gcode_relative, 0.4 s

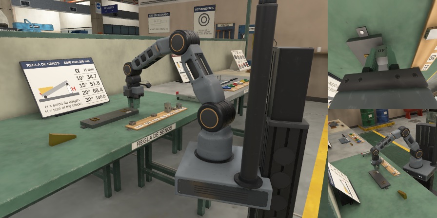R 488 -206 50, 0 0 -100, -94 34 0, 24. Base. Camera 27 886 363, 25 -93 -27, -96 -26 0

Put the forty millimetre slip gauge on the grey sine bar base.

G91 G1 X-0.1 Y0.1 Z13.8 A0.0 B0.0 C0.0 S0.4
